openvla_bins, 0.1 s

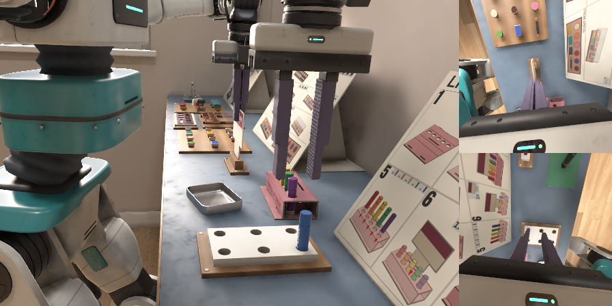R 83 18 461, -4 96 29, -99 -1 -10, 32. L 22 -87 871, -4 96 28, 99 0 16, 2. Base. Camera 293, 4 -96 -29

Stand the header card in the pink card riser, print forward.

128 128 128 128 128 128 63 132 119 117 128 128 127 0 128 128 128
